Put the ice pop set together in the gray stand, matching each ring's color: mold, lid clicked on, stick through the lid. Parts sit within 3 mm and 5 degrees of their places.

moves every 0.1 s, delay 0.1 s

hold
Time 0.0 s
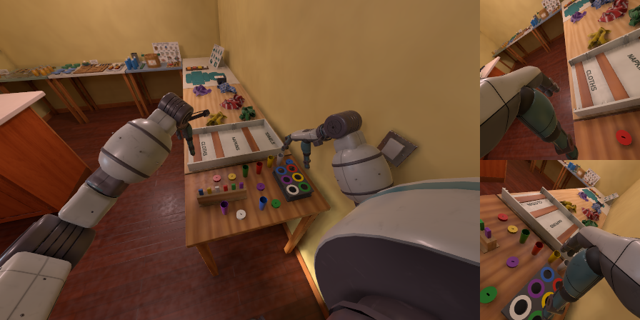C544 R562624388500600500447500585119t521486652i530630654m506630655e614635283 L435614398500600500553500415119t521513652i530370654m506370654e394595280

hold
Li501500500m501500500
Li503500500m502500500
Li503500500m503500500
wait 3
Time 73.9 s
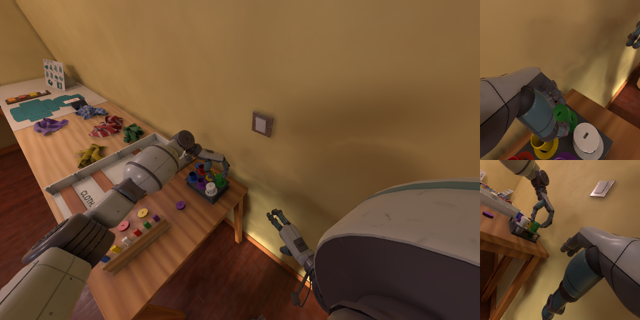C544 R536666316479582553470443576119t521486652i530630654m506630654e597609165 L470655384511598482410502456036t520472653i533417654m508415654e402599282

L503506496516500508500
L502506497510500505500e488502489
hold
hold
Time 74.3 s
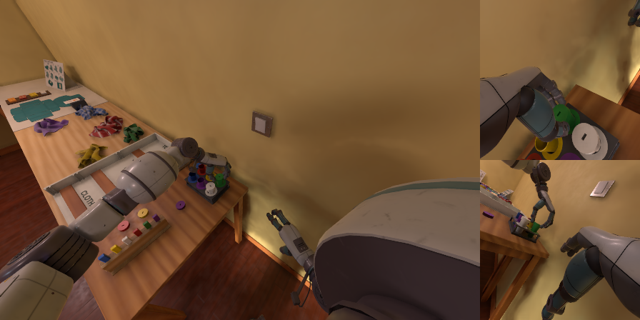C544 R536666317479582553470443576119t521486652i530630654m506630654e596610166 L471656383502600501410502456036t520472653i533417654m508415654e394602276

hold
L497498501i498514496
L496491503
L494486511m500513496
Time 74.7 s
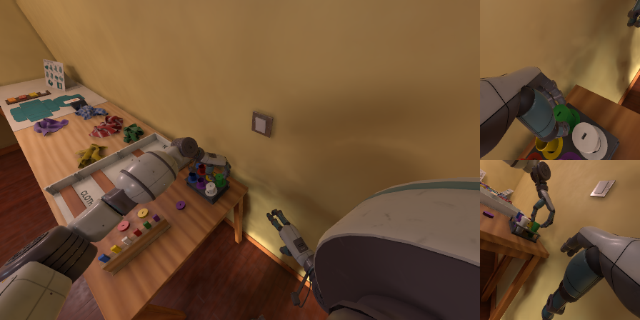C544 R536667316479582553470443576119t521486652i530630654m506630654e596609165 L470655383502600501410502456036t520472653i533417654m508415654e393601275

L492485518500501500500
L492491518499502500500
L494497514
hold
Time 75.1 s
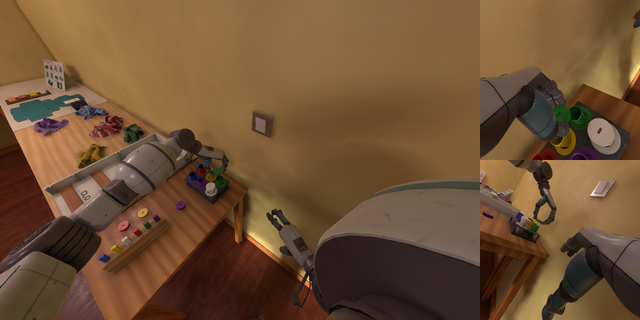C544 R536666316479582553470443576119t521486652i530630654m506630654e596610165 L467650389503600500409502458036t520472653i533417654m509414654e395597279

hold
L500500500501500500500
hold
L500501500499500500500
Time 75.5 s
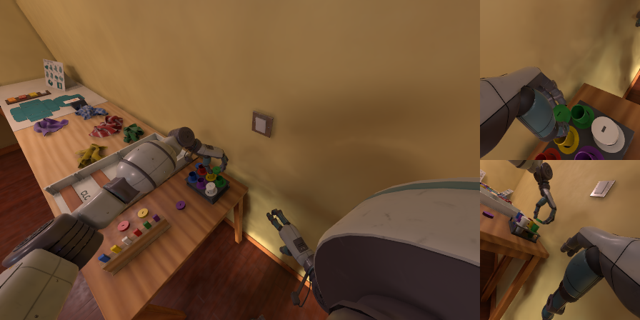C544 R536666316479582553470443576119t521486652i530630654m506630654e596610165 L467650391503600500409502458036t520472653i533417654m509414654e396597281

L502503496494500498500
L504506493488499495500
L504509493484499494500
L502510496482500493500
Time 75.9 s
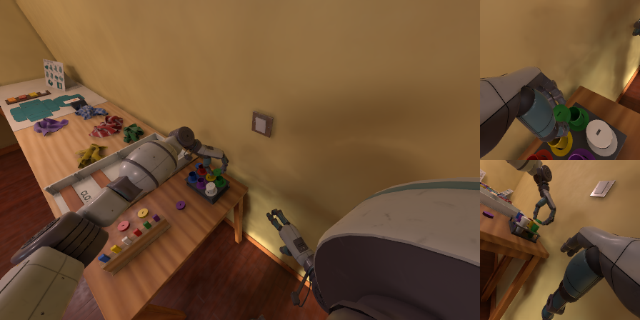C544 R536666316479582553470443576119t521486652i530630654m506630654e596610165 L468652388507599488410502457036t520472653i533417654m509414654e399597282

L502509497482500492500
L501507497485500493500
L502504494497500499500e499500500
L504501492510500505500
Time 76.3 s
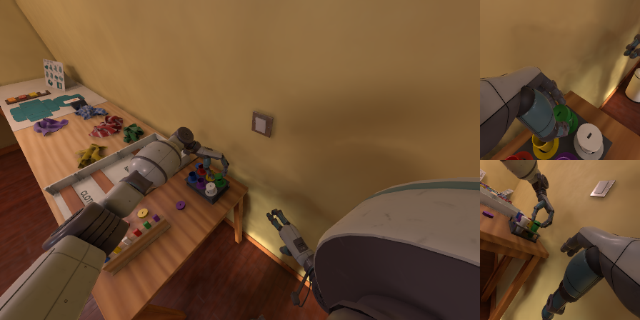C544 R536666316479582553470443576119t521486652i530630654m506630654e596610165 L469655385518593467410502457036t520472653i533417654m509414654e408597288

L503500490517500508500
L503501491518500508500
L503504494517500508500
L503506496516500507500
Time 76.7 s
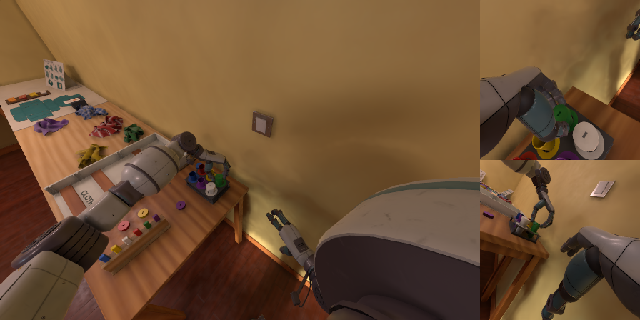C544 R536666317479582553470443576119t521486652i530630654m506630654e597610166 L470656384506599489410501457036t520472653i533417654m509414654e399599280

L502504497510500504500
hold
Lt504471493
L500501501500501499500
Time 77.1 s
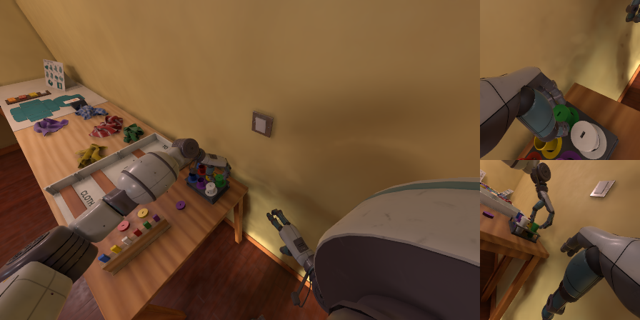C544 R536666316479582553470443576119t521486652i530630654m506630654e597609165 L470657383500600501410501457036t520472653i533417654m509414654e394601275

hold
L500501500500500500500
hold
hold
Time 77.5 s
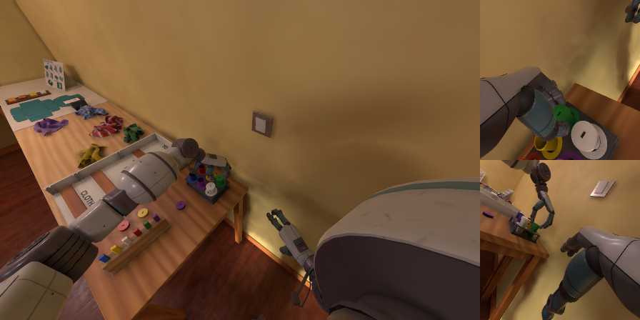C544 R536666316479582553470443576119t521486652i530630654m506630654e596609165 L470657383501600502409501458036t521472653i533417654m509414654e394601275

Lt502478495i499511497m500510497
Lt500493499i499504499m500503499
Lt500501500i500499500m500499500
hold
Li500499500m500499500
Lt500501500i500499500m500499500
Lt500502500i500497500m500497500
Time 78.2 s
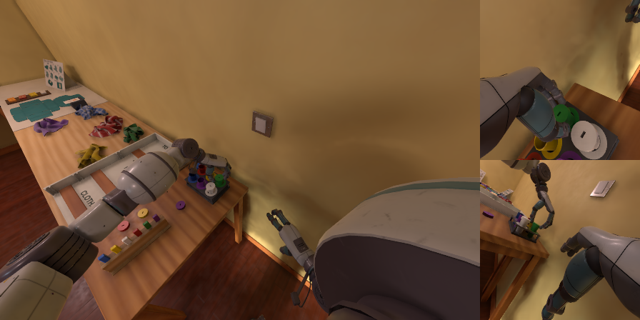C544 R536666316479582553470443576119t521486652i530630654m506630654e596609165 L470657383501600502409501458040t521474653i534415655m509412655e394601275

Lt500504500i500496500m500496500
hold
Lt501500500i500497500m500499500
L500499500
L500492500499500500500
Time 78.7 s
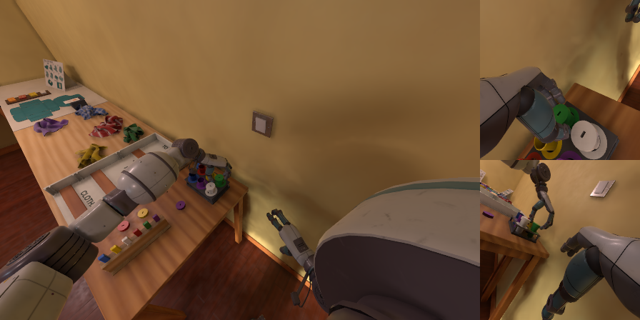C544 R536666316479582553470443576119t521486652i530630654m506630654e596609165 L470657383501600502409501458048t521478653i534410655m509408655e394602275

L499486501499500501500t500497500i500502500m500502500
L497487502499500501500t500494500i500506500m500505500
L496494501t500491500i500509500m500508500
L497499501t500490500i500511500m500510500
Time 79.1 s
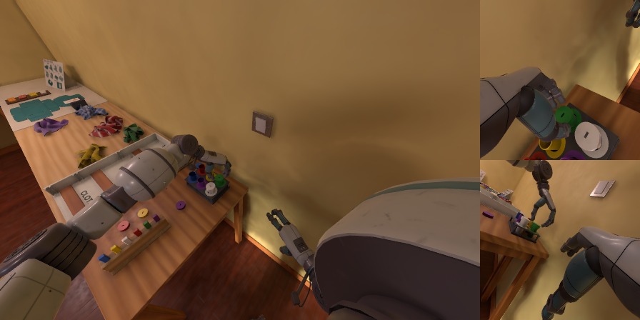C544 R536666316479582553470443576119t521486652i530630654m506630654e596610165 L470653383500600500409500458042t522474653i534412655m509411655e393599276

Lt500489500i500511500m500511500
Lt500490500i500506500m500505500
Lt500492500i500506500m500505500
Lt500497500m500505500
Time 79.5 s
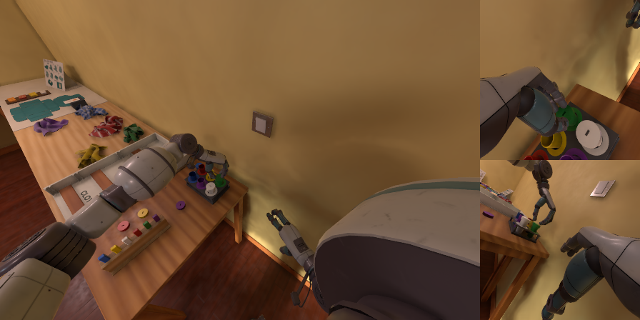C544 R536666316479582553470443576119t521486652i530630654m506630654e596609165 L469652383500600500409500458017t522461653i534424655m509423655e393599276

Lt500499499m500502499
Lt501490497i499506498m500506498
L499501500t500501500i500501500m501500500
L499505499t500494499i499503499m500504499
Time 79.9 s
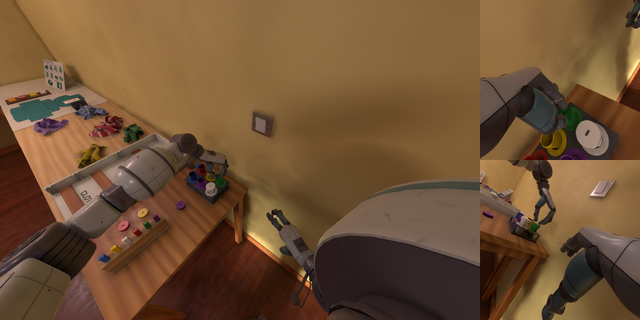C544 R536666316479582553470443576119t521486652i530630654m506630654e596609165 L469652383500600500409500458007t522456652i534429654m509427654e393599276

L500509499t501489497i499505498m500506498e500501499
L500513500t501484495i498507497m499508497e501503499
L498519500t499506502i501495501m500497501e502506498
L496524499i501493502
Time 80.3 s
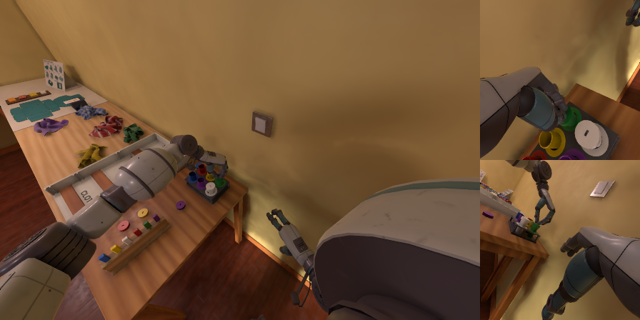C544 R536666317479582553470443576119t521486652i530630654m506630654e596610166 L469654384500600501409501458000t522446650i533434653m509433652e393599277

L495528498t499512504i502492503
L495529498t499515504i502491503m500496502
Lt499517505i502490504
Lt498519505i502489504m501496503
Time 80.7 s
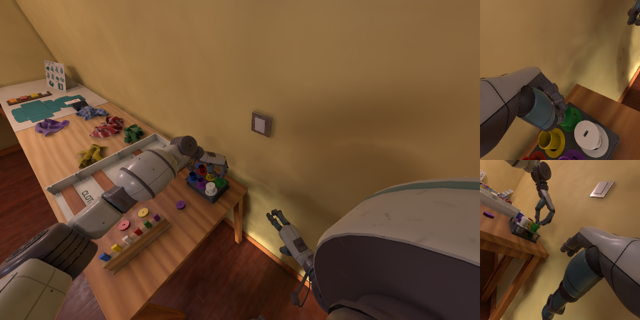C544 R536667317479582553470443576119t521486652i530630654m506630654e596610167 L469655385501600501410502457000t522446650i533433652m509430653e393600278

L495529499t499515505i502490504
L495526499t500506502i501495502m500499501
L495513499t500500501i500498501m500501500
L494498499t500499500
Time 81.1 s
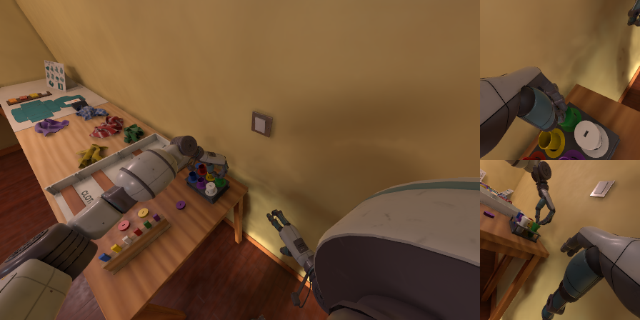C544 R536667317479582553470443576119t521486652i530630654m506630654e596609166 L469654385501600501410502457000t522446650i533433652m509431653e393600277

L491488497t500508502i501492502m500495501
L488482494500498501500t499523503i501482502m500482502
L478484486500497500500t499532503i501475501m500474502
L466494478500496500500t500526501i500480500m500479501e472496474
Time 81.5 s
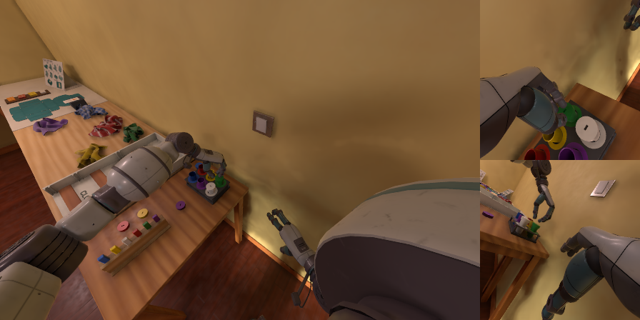C544 R536666316479582553470443576119t521486652i530630654m506630654e597609165 L465648381500600500410500456021t522460653i534419655m509420654e390598274

L458501474500495500500t500515500e467498466
L454503474499494500500e468500463
L454508473499494499500e471503461
L455512474500495499500e474503461
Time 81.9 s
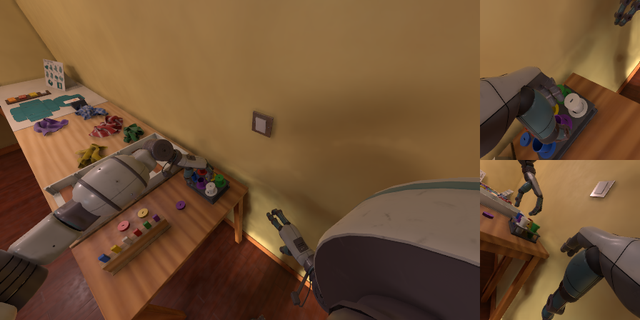C544 R536666316479582553470443576119t521486652i530630654m506630654e597609165 L447649370500600500414500449056t521481653i533404654m509404655e377597261

L458520475500495500500
L462530476499495500500
L468533480499496500500
L473531484499497500500
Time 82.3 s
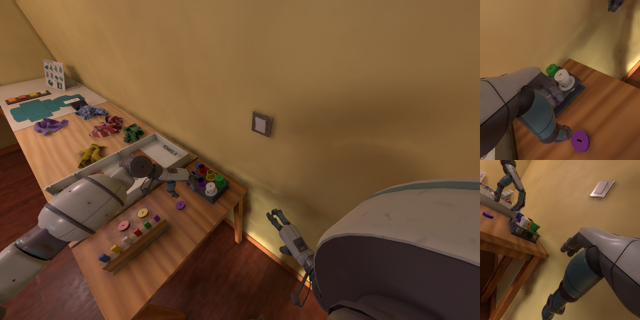C544 R536666317479582553470443576119t521486652i530630654m506630654e597610165 L429658360500600501418500443057t521481653i533404654m509404655e367600245

L481525489499498500500
L487518492500498500500
L494509496
L498504498
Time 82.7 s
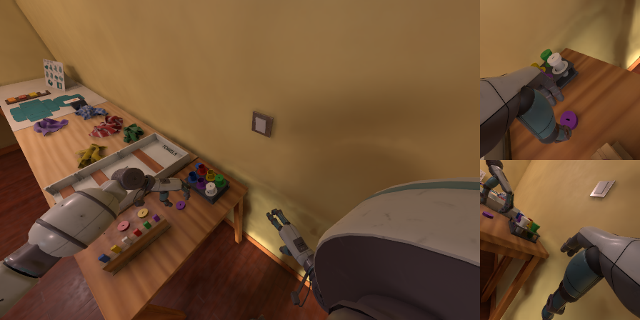C544 R536666317479582553470443576119t521486652i530630654m506630654e596610165 L421667355500600500420500440057t521481653i533404654m509404655e365603236

hold
hold
L501501500
hold
L501501500
L501501500
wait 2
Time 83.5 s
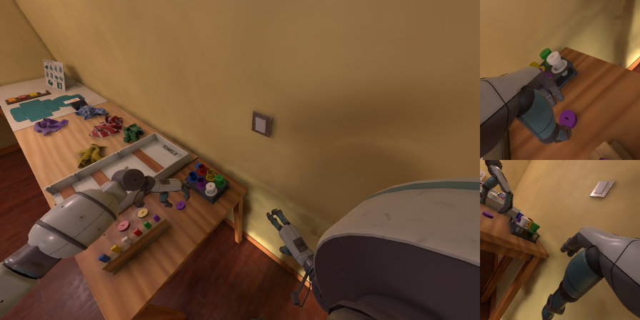C544 R536666317479582553470443576119t521486652i530630654m506630654e596610165 L422667355500600500420500440057t521481653i533404654m509404655e365604236

L501510501
L501519502t500497500i500501500m500502500
L501522501t500495500
L500519500t501490499i500504500m500504499e503504501
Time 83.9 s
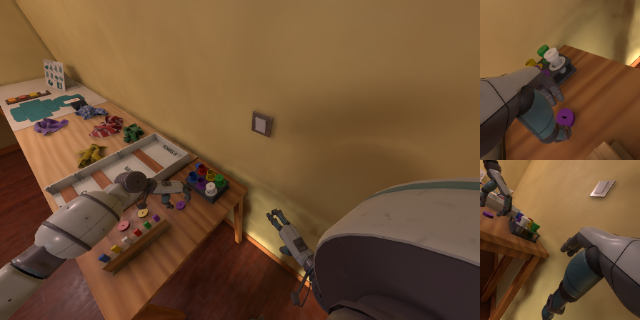C544 R536666316479582553470443576119t521486652i530630654m506630654e596610165 L422673356500600500420500440055t521480653i533404654m509404655e367605236

L500515499t500497500i500502500m500503500
L500510500t500496500i500505500m500505500
L500505500t499498500i500504500m500505500
Li500504500m500505500
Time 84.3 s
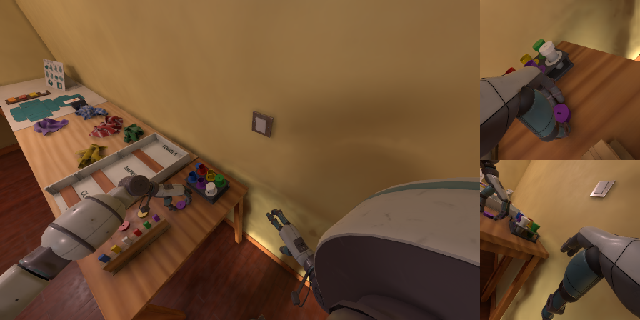C544 R536666317479582553470443576119t521486652i530630654m506630654e596610165 L422677356500600500420500440045t522474653i533408654m509409655e368607237

L500503499t499496500i500504500m500505500
Lt500501500i500504500m501500500
Li500504500m500499500
Li500504500
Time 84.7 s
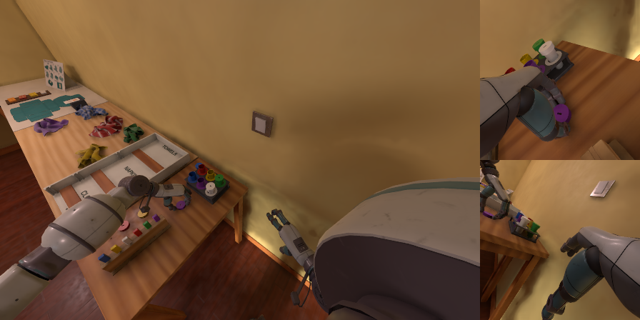C544 R536666317479582553470443576119t521486652i530630654m506630654e596610165 L422677356500600500420500440041t522474653i533413654m509412654e368607237

Lt500499500i500499500m500501500
Lt501488498i500504499m500506498
Lt502477495i499509498m500511497
Lt502470492i499514497m499513496
L500501501
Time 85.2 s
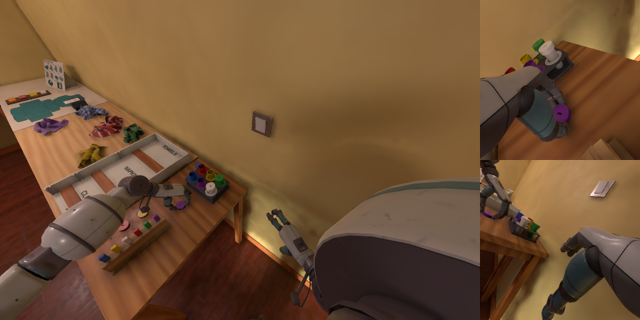C544 R536666316479582553470443576119t521486652i530630654m506630654e596610165 L422678356500600500420500440038t522472653i534415654m509413654e368607237

L502494503500497500500t502472493i498514497m499514496
L504485506500493500500
L507477511500489500500i498514496
L510475513500485500500
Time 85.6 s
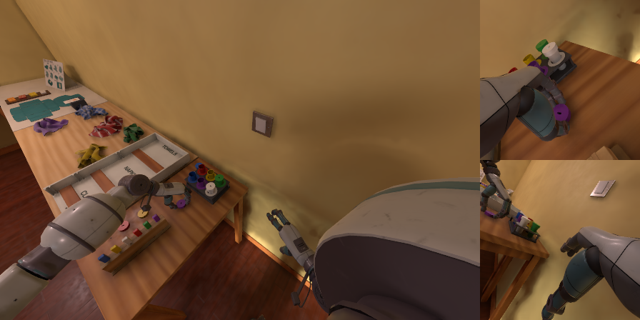C544 R536666316479582553470443576119t521486652i530630654m506630654e597609165 L423675357500600500423500436036t522471653i534415655m508413654e368606237

L512474516500482500500
L512472518500481500500
L512472518500481500500
L512475518501481500500
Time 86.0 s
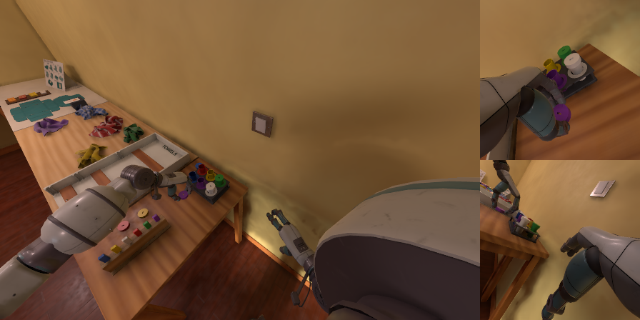C544 R536666316479582553470443576119t521486652i530630654m506630654e596610165 L427663364500600500442500419036t522471653i534416654m508414654e368604240

L512482518501481501500
L512488517500481501500
L512490517500481500500
L512491518500481500500
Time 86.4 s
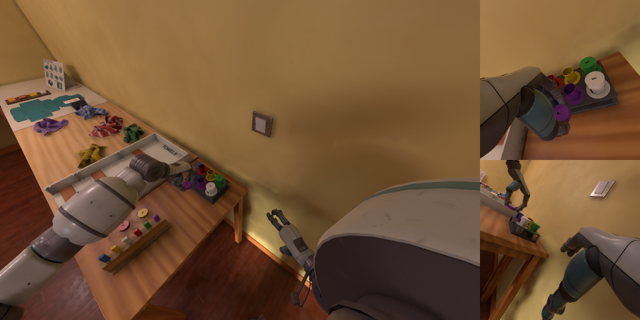C544 R536666316479582553470443576119t521486652i530630654m506630654e596610165 L432655371500600500467500406036t522471653i534416654m508414654e372606246

L512492517501482501500e515505517
L511493514501484501500
L508495510500488501500
L505497507500492500500
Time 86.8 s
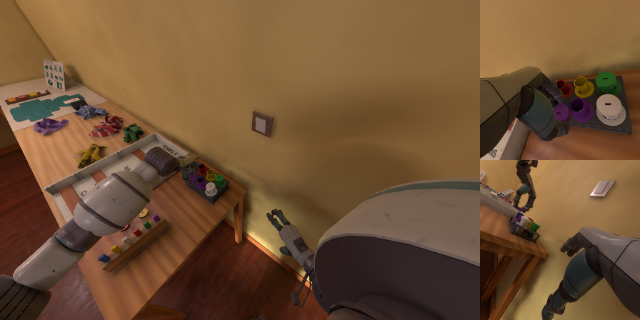C544 R536666316479582553470443576119t521486652i530630654m506630654e596609165 L437651378500600500493500400036t522471653i534416654m508414654e378608252

L503499504500496500500
L500500501
hold
hold
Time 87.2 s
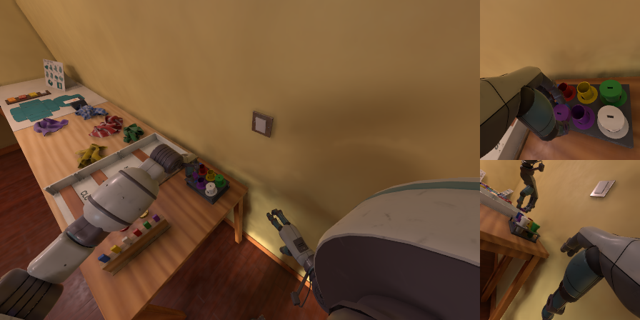C544 R536666316479582553470443576119t521486652i530630654m506630654e596609165 L438650380500600500501500400036t522471653i534416654m508414654e381609255

hold
hold
L505503499501500493500
L509507498501500485500
L507510498501500481500
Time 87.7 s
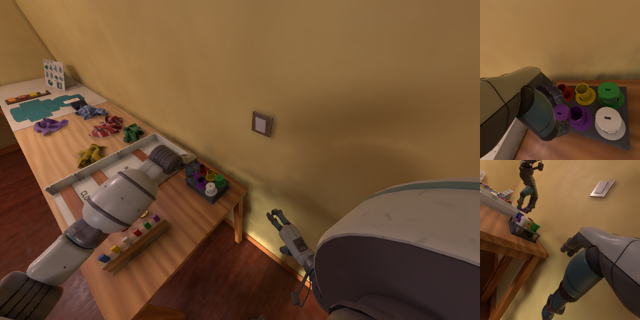C544 R536666316479582553470443576119t521486652i530630654m506630654e596610165 L440651380507600501501501400036t522471653i534416654m508414654e381610254

L504510499500500480500
L503509500500500480500
L504507501500500483500
L507505500500499497500
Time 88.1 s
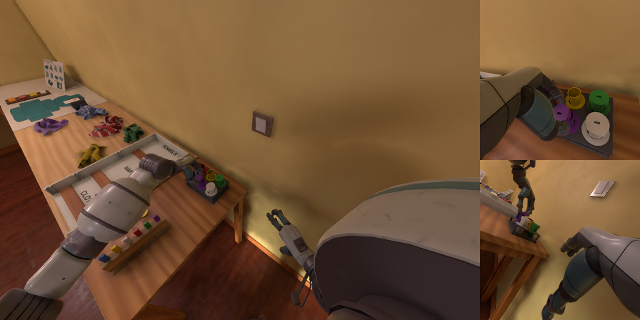C544 R536666316479582553470443576119t521486652i530630654m506630654e597609165 L443654380535594501501501400036t522471653i534416654m508414654e382616248

L510501500501499511500
L511500500501500518500
L508501500500500520500
L506503500500500520500e504491518
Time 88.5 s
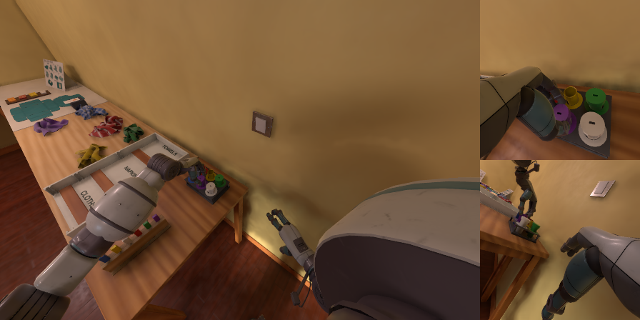C544 R536666316479582553470443576119t521486652i530630654m506630654e596610165 L446655380521598502501502400036t522471653i534416654m508414654e384616250

L505505500500500518500
L502503500500500511500
hold
hold
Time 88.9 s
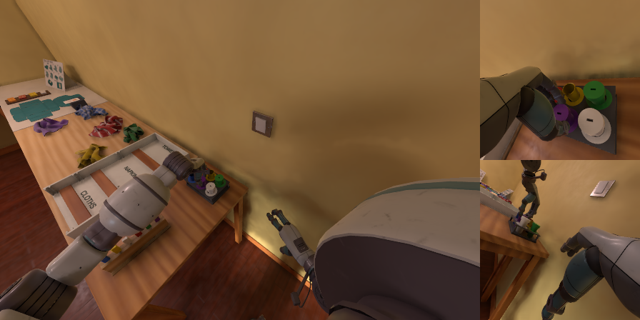C544 R536666316479582553470443576119t521486652i530630654m506630654e596609165 L447657380500600502501502400036t522471653i534416654m508414654e386614255

L500501500
Lt501479495i498510498m500510497
Lt500493499i499504499m500504499
Lt500501500i500499500m500499500
hold
Li500499500m500499500
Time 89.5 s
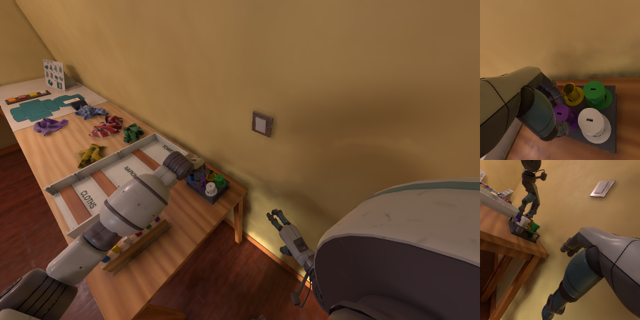C544 R536666316479582553470443576119t521486652i530630654m506630654e596609165 L447657380500600502501502400039t521473653i534414655m508413655e386614256

Lt500500499i500499500m500499500
Lt500502500i500497500m500497500
Lt500504500i500496500m500496500
Li500497500m500497500
Lt500501500i500498500m500499500
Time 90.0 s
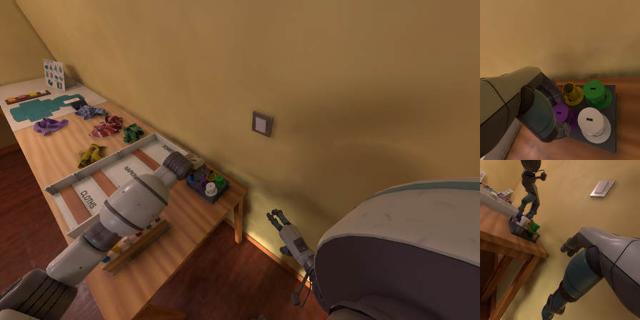C544 R536666316479582553470443576119t521486652i530630654m506630654e597609165 L447657380500600502501502400046t521476653i534410655m508409655e386614255

L500499500
L500492500499500501500t500499500m501501500
L500485500t500498500i500502500m501502500
L500487500499500500500t500495500i500506500m501505500
L499495497t500492500i500509500m500508500
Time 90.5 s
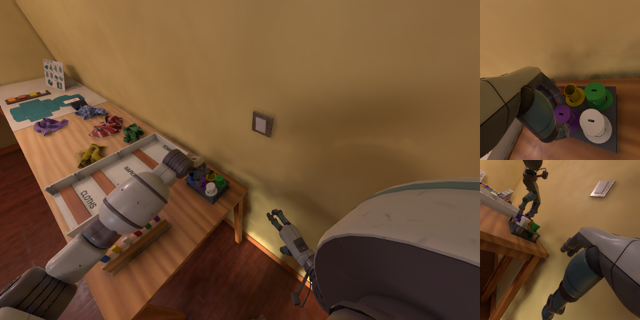C544 R536666316479582553470443576119t521486652i530630654m506630654e597609165 L447653380499600501501501400046t522476653i534410655m509409655e385612257

Lt500490500i500510500m500510500
Lt500490501i500511500m500511500
Lt500491501i500505500m500511500
Lt500491500i500506500m500506500
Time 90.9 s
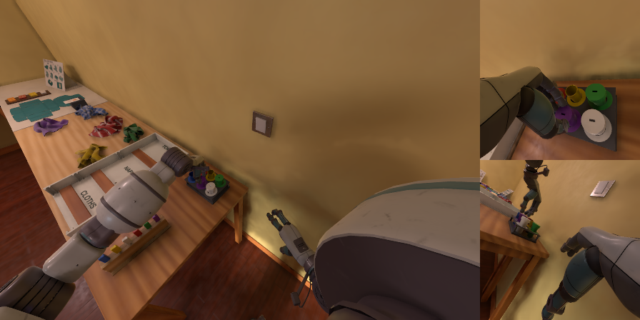C544 R536666316479582553470443576119t521486652i530630654m506630654e597609165 L447652379500600500501500400024t522465653i534421655m509420655e385612257

Lt500496500i500504500m500504500
Lt500499499i500501499
L500501500t500493498i499503499m500505498
L500505500t500498500i500501500m500501500
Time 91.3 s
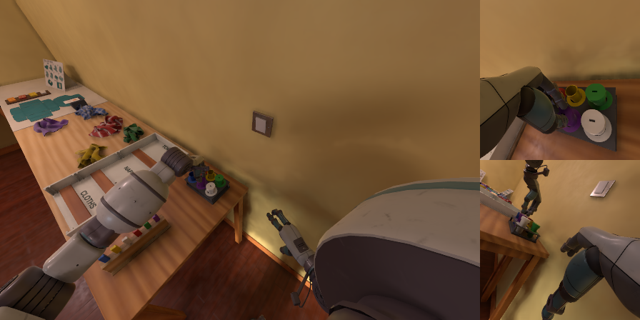C544 R536666316479582553470443576119t521486652i530630654m506630654e596609165 L447652379500600500501500400011t522458653i534427655m509427655e385612257

L500510499
L500514499
L500520498m500498500
L500526497
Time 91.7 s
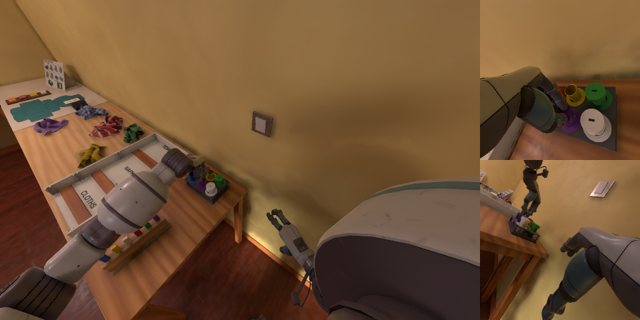C544 R536666317479582553470443576119t521486652i530630654m506630654e596610166 L447654380500600501501501400006t522455653i534429654m509429654e385613257

L499531497t499502501i500499501
L499532498m500498501
Lt500504501i500499501
hold
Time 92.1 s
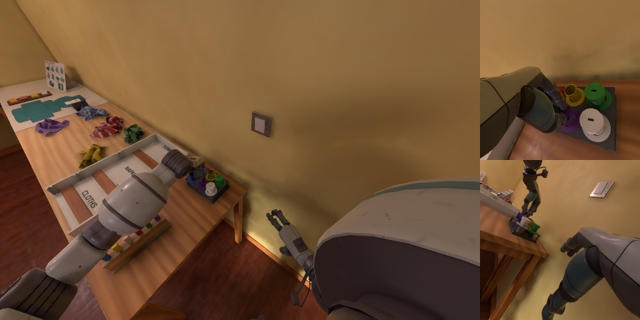C544 R536667317479582553470443576119t521486652i530630654m506630654e596610167 L446654381501600502501502400006t521454653i533428655m509428654e385614258

hold
L499515498t501505502e498501498
L498498497498501501500t501507502i501496501m500495502
L495489497498502501500t501513502i501492500m500492501
